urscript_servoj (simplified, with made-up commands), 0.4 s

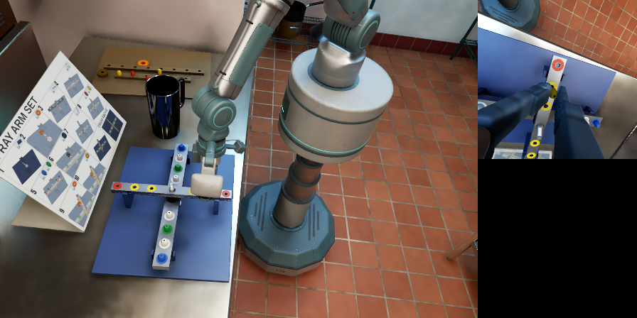R joints -54 42 103 13 29 36, 350 487 1014, -2 16 -99, -12 98 16, 13. Torso joints 342. Base. Camera 266 1017 1777, 2 -65 -76, -98 -15 10
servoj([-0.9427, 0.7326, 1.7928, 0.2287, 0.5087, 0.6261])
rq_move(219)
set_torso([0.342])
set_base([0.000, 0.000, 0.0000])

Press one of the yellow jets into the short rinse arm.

servoj([-0.9406, 0.7285, 1.7997, 0.2298, 0.5064, 0.6228])
rq_move(229)
set_base([0.000, 0.000, -0.0001])
